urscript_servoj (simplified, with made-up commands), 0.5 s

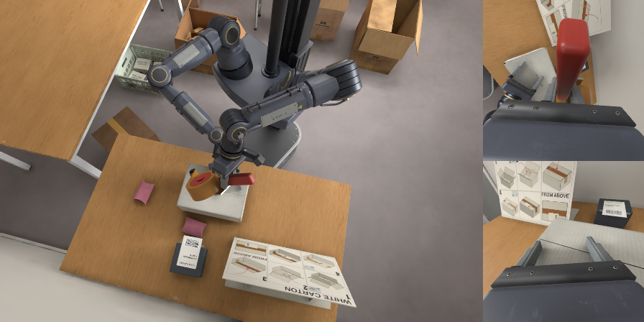R joints 5 90 52 94 9 -33 90, 519 239 118, 53 76 -37, 82 -57 0, 90. L joints 25 20 46 88 -55 70 -53, 542 274 370, 41 20 -89, 90 9 44, 22. Torso joints 504. Base. Camera 688 476 1226, -25 -24 -94, -67 74 -1
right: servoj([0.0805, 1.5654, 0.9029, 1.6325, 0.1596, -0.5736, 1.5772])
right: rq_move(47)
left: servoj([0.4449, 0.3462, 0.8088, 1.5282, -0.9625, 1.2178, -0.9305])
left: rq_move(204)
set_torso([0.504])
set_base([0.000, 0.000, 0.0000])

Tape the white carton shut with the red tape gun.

right: servoj([0.0810, 1.5723, 0.8942, 1.6318, 0.1584, -0.5747, 1.5754])
left: servoj([0.1320, 0.5998, 0.7840, 1.3925, -1.3316, 1.3090, -1.2093])
left: rq_move(255)
set_base([0.000, 0.000, -0.0003])
